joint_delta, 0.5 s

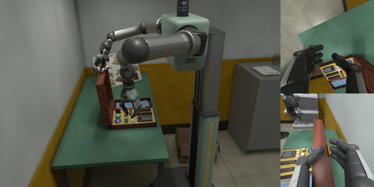R joints 50 77 -59 104 -40 34 131, 534 -248 343, 25 84 -48, 97 -20 16, 13, tips 0 -16 145, 23 15 147, 0 14 146, -23 15 147. L joints 99 38 -114 130 -71 -6 -31, 374 161 232, -1 0 -100, 85 -52 -1, 24, tips 0 21 145, 23 -19 147, 0 -20 146, -23 -19 147. Torso joints 888. Base. Camera 457 1255 858, -11 -90 -42, -99 14 -4

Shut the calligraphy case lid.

R395637480650710473461498t500500500i500500500m500497500r500500500 L500500500499500500499499t500500500i500500500m500500500r500500500
